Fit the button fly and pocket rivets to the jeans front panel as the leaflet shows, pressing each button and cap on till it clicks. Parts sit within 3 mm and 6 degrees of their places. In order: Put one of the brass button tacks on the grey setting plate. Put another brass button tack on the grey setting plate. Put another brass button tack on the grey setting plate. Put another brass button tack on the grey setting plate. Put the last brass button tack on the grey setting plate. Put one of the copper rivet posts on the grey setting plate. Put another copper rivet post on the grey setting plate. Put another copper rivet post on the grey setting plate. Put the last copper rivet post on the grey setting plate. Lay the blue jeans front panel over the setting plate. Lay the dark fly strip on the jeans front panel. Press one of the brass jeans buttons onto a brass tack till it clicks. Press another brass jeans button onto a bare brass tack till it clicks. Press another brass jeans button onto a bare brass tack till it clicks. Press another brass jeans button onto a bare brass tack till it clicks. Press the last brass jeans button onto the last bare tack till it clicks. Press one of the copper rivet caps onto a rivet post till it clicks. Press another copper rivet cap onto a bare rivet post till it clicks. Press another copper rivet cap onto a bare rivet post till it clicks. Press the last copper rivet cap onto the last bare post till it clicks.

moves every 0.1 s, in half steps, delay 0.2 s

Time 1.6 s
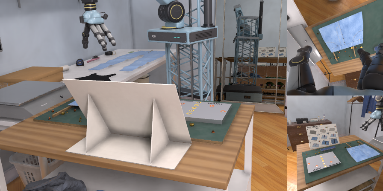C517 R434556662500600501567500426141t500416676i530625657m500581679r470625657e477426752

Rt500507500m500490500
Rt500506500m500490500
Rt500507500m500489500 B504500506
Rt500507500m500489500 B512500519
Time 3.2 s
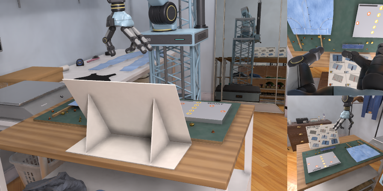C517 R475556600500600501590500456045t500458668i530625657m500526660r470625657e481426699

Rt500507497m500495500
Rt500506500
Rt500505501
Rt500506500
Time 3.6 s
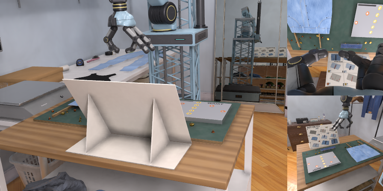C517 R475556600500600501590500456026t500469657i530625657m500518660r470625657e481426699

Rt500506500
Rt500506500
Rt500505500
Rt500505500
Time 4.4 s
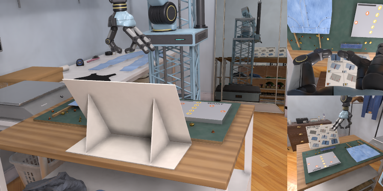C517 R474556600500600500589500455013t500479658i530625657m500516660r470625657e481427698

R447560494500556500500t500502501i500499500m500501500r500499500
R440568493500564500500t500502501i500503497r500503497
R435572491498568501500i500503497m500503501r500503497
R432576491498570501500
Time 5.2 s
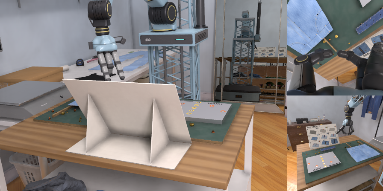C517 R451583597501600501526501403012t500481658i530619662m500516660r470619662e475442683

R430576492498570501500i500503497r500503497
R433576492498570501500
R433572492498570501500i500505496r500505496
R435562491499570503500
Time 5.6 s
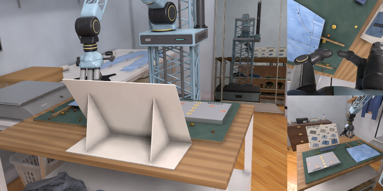C517 R437599595501600500475501403012t500481658i530616664m500516660r470616664e471455674

R437552492499566503500i500506495r500506495
R449544493498556501500i500505496r500505496
R461538495498542501500i500504496r500504496
R476534497498522501500
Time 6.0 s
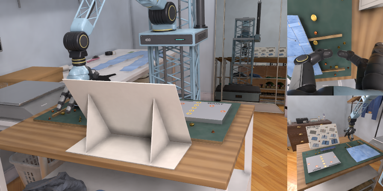C517 R424611594500600501432501426012t500481658i530621661m500516660r470621661e468466667

R490528498
R496520500
hold
R500502500
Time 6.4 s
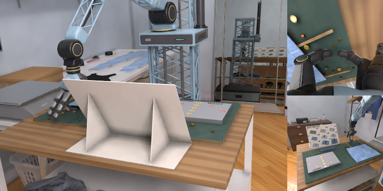C517 R419618593500600500422500437012t500481658i530624657m500516660r470624657e467472665

hold
hold
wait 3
R503506501
R504510500
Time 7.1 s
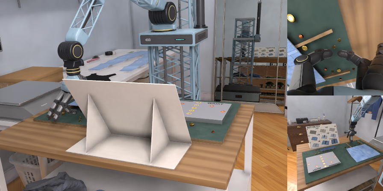C517 R419619593500600500423500437012t500481658i530624657m500516660r470624657e467472665

R504512500502502499500
R503510501
R503510501
R501512502
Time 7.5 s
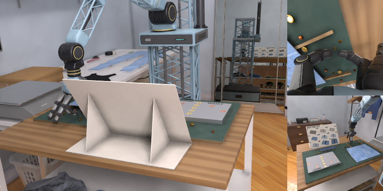C517 R420621593500600500422501437012t500481658i530624657m500516660r470624657e467473664

R500512500
R500512500
R500510500
R500512500
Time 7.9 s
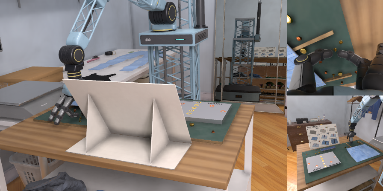C517 R420623593500600500422501437012t500481658i530624657m500516660r470624657e466475664

R500512500
R500512500
R500512500
R500512500
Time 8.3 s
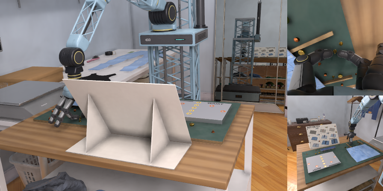C517 R420626593500600500422501437012t500481658i530624657m500516660r470624657e466477663

R500500500
hold
hold
hold
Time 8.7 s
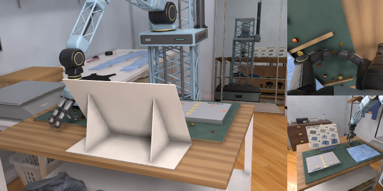C517 R420626593500600500422501437011t500481658i530624657m500516660r470624657e466477663

hold
hold
R501498502
R501496502
R500496500
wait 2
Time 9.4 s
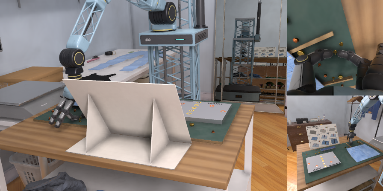C517 R420626593500600500422500437012t500481658i530624657m500517660r470624657e466477663

hold
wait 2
R498500501498498501500
R498502501
R498504501
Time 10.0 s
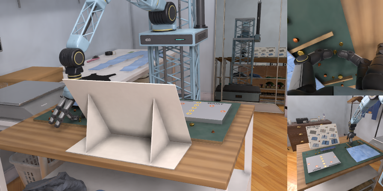C517 R420626593500600500422500437012t500481658i530624657m500517660r470624657e466476663

R500506500
R500506500
R500500500
hold
hold
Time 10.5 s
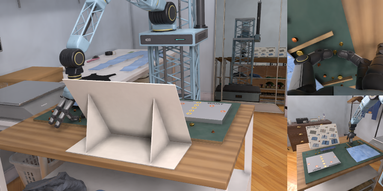C517 R420626593500600500423500437011t500482658i530624657m500517660r470624657e466477663

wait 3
Rt500499500
R500502500t500501500m500499500
Rt500505500m500495500
hold
Rm500495500
R500500500t500501500m500499500
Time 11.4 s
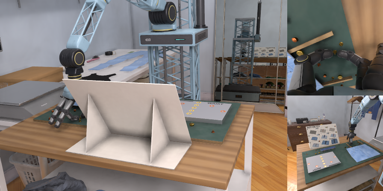C517 R420626593500600500423500437007t500484658i530624657m500514660r470624657e466477663

R500494500t500500499i500499501m500497498r500499501
R500486500t500502498i500494505m500495497r500494505
R500476500t500503497i500493506m500494496r500493506
R500474500t500504498i500492506m500493497r500492506
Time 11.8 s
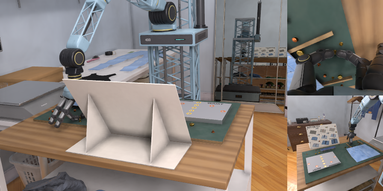C517 R420626593500600500423500437004t500485658i530624658m500513660r470624658e466476664

R500482500i500492506r500492506
Ri500492506r500492506
Ri500492505r500492505
Ri500492505r500492505
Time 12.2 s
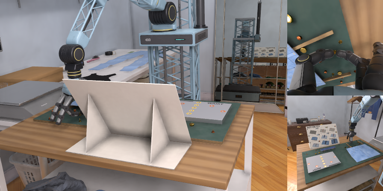C517 R420622593500600500423500437004t500484658i530614665m500512660r470614665e467473665

R503496501i500492505m500494497r500492505
R512478501t500503498i500492505m500496497r500492505
R526458502t500502499i500494503m500496498r500493503
R556450504501500502500i500499500m500497498r500499500
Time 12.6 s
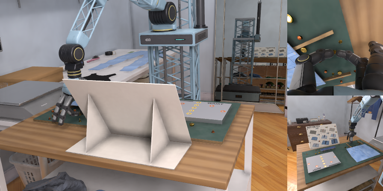C517 R420621593500600500423500437004t500484658i530604672m500512660r470604672e467472665

R587456506i500504498r500504497
R614472506i500507496m500498499r500508496
R625484507500500500500i500507496r500508496
R631494508498500501500t500501499i500506496r500507496
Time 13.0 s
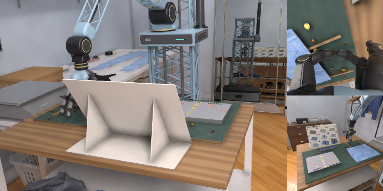C517 R434612594499600499423499437004t500484658i530603672m500512660r470602672e478460666

R632496510i500506497r500505497
R632498510500498500500i500505497r500504497
R629500509i500503498r500503498
R629502509i500502498
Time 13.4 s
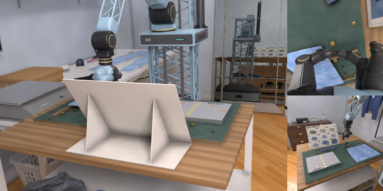C517 R461610596498600498423497437004t500484658i530612667m500512660r470611667e494451665

R628500507501500502500
R631500508r500502499
R631500508
R629500509500498500500
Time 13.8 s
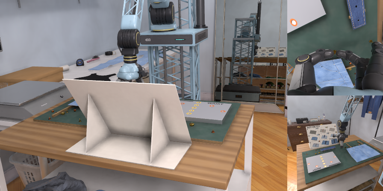C517 R487611598497600498423497436004t500484658i530614665m500512660r470613666e511447664

R629500509498498501500i500501499
R631502508
R631502508
R629502509
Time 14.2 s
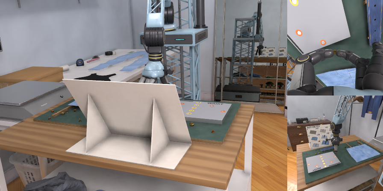C517 R514611600496600497424495436004t500484658i530615665m500512660r470615665e529444664

R626506508498500501500
R610510508
R590516507
R559516505500498500500
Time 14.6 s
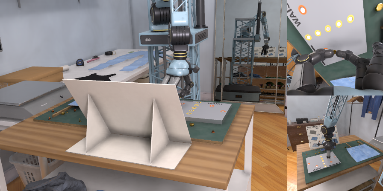C517 R541612602496600496423494436004t500484658i530615664m500512660r470615665e547445666

R536516504
R516512501
R504508500
hold
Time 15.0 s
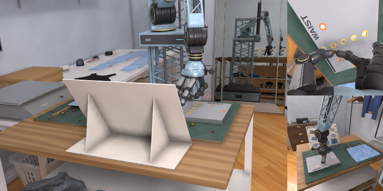C517 R552615603495600497424494435004t500484658i530615664m500512660r470615665e553447665

R500500500
hold
hold
hold
R500502500
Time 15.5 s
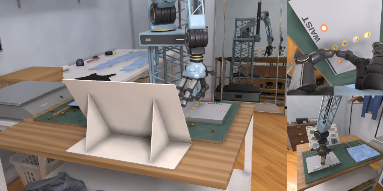C517 R552616603495600496424494435004t500484658i530615664m500512660r470615665e553447665

R501506497
R503510496
R503510496
R502512499
R500512500
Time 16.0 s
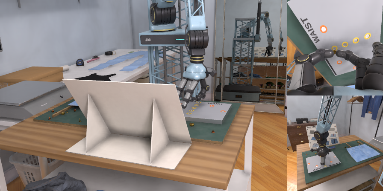C517 R553617602495600496424494435004t500484658i530615664m500512660r470615665e554449664

R498512501
R500510500
R500508500
R500508500
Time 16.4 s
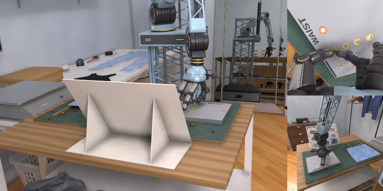C517 R553620602495600496424494435004t500484658i530615664m500512660r470615665e554450663

R498506501
R499506503
R501506502
R500508500
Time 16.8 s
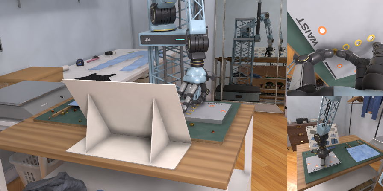C517 R553621602495600496424494435004t500484658i530615664m500512660r470615665e554451662

R500500500
hold
hold
hold
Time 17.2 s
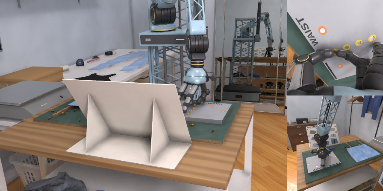C517 R553622602495600496424494435004t500484657i530615664m500512660r470615665e554452662

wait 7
Rm500499499
Rt500501500m500499500
Rt500499500m500501500
hold
Rt500498500m500502500
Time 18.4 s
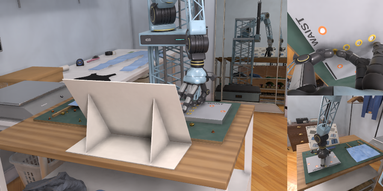C517 R553622602495600496424494435005t500484657i530615664m500513660r470615665e554452662

Rt500497500m500502500
Rt500496500m500502500
Rm500502500
hold
hold
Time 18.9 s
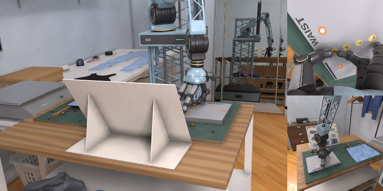C517 R553622602495600496424494435010t500481657i530615664m500515660r470615665e554452662

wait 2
R500494500
R500490500
R500484500t500501501i500503498m500501500r500503498
R496478502i500506495r500506495
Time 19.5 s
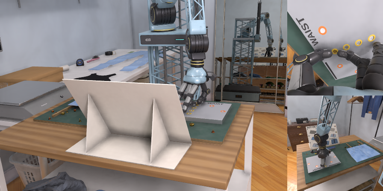C517 R553621602495600496424494435012t500480657i530615664m500516660r470615665e554451662

R482468509i500507495r500507494
R464462521i500506495
R435466539
R411474554500498500500i500502498r500505496
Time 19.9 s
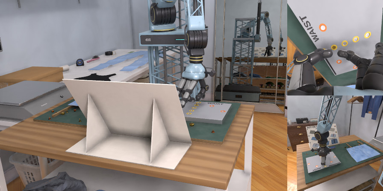C517 R549615604495600496424494435012t500481658i530623659m500517660r470619662e551446666

R394482565502496499500
R385488569r500504496
R381494569502496499500
R380498572502496499500
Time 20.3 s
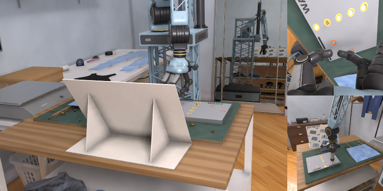C517 R529611616496600496425494434012t500481658i530624657m500517660r470623658e537438671

R380500572
R381500571502498499500
R383500570502496499500
R385500569
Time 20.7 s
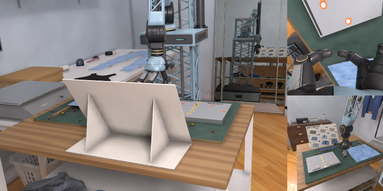C517 R504610631497600497427495432012t500481658i530624657m500517660r470624657e517433675

R387498568502498499500
R389498567502498499500e425494533
R385500569502496499500e438498528
R383500570502496499500e441500526
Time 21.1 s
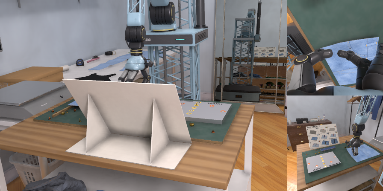C517 R480610645498600497429496430012t500481658i530624657m500517660r470624657e498432682

R383500570
R385500569503498501500
R385500569503496501500
R383500570502496499500
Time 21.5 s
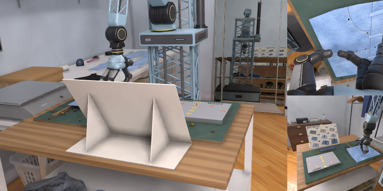C517 R456610659499600498430498428012t500481658i530624657m500517660r470624657e483432690

R380502572502496499500
R380504572
R383510570500496500500
R385518569
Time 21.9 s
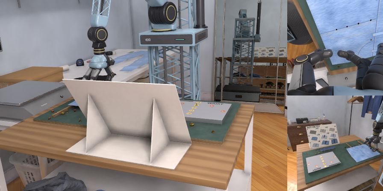C517 R432611674500600499433499426012t500481658i530624657m500517660r470624657e466434701

R399530562501498502500
R423538547503498501500
R454540529
R476534515
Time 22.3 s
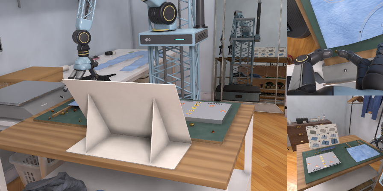C517 R411616686500600500434500425012t500481658i530624657m500517660r470624657e451440710

R491522505
hold
hold
R500500500
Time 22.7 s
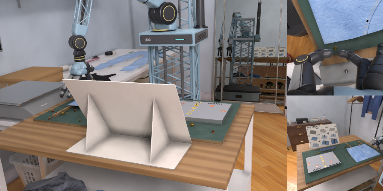C517 R408621688500600500434500425012t500481658i530624657m500517660r470624657e446445710

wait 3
R502502499
R501508497
R501512497
R499512498
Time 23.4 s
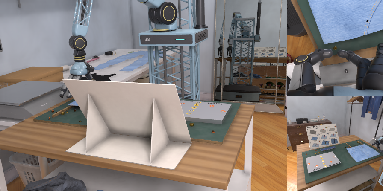C517 R408622688500600500434500425012t500481658i530624657m500517660r470624657e446445709

R500510500
R500510500
R500510500
R500510500
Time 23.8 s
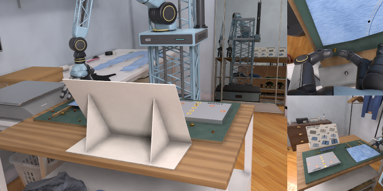C517 R408624688500600500434500425012t500481658i530624657m500517660r470624657e445447708

R500510500
R500508500
R500508500
R500500500
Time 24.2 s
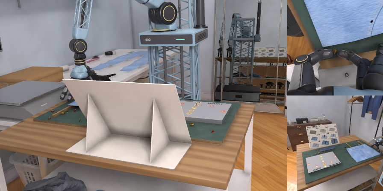C517 R408626688500600500434500425012t500481658i530624657m500517660r470624657e444448708

hold
hold
hold
hold
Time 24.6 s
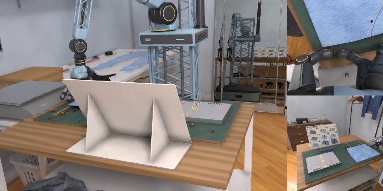C517 R408626688500600500434500425012t500481658i530624657m500517660r470624657e444448708

Rm500499500
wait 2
R500502500t500503500m500497500
Rt500505500m500495500
R500498500m500495500
R500490500t500504500m500495500
R501482502t500499500m500499500
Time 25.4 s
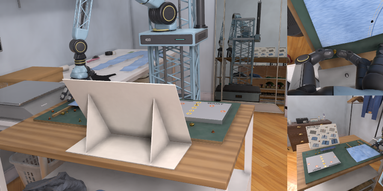C517 R408626688500600500434500425005t500485658i530624657m500513660r470624657e444448708

R501474502t500501498i500498502m500496497r500498502
R500476500t500503497i500493506m500493495r500493506
Ri500493506r500493506
Rt500505498i500492506r500492506
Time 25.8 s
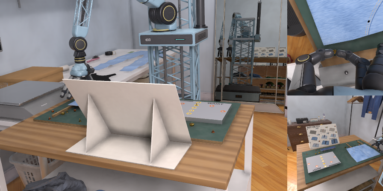C517 R408622688499600500434500425004t500484658i530622659m500512660r470622659e446445709

R500500500i500492506r500492506
Ri500492506r500492506
R505490497t500503498i500492505m500494497r500492505
R514472488i500492505m500495498r500492505
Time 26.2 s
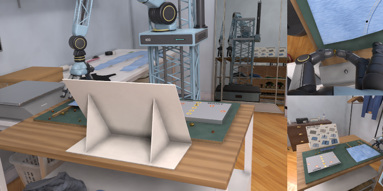C517 R408621688500600500434500425004t500484658i530612667m500512660r470612667e447445710

R533456472i500493504m500496498r500493504
R556454452498498501500t500502498i500496502r500496502
R578464434t500502499i500501499m500497499r500501499
R592476425i500505497r500504497
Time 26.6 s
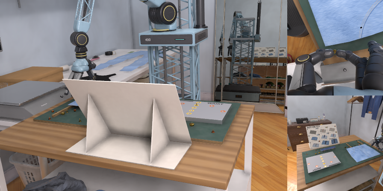C517 R414614683499600499435499424004t500484658i530603672m500512660r470604672e454438708

R599484417500502500500i500506496r500506496
R600492416t500501499i500506497r500506497
R599496417498500501500i500505497r500505497
R600500416r500503498
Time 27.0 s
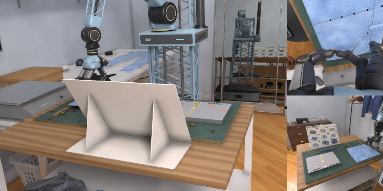C517 R434610666499600499434499425004t500484658i530610668m500512661r470610668e469434697

R600500416i500502498m500498498r500502498
R600500416497500499500r500502499
R599500417i500502499r500502499
R599500417i500502499m500498499
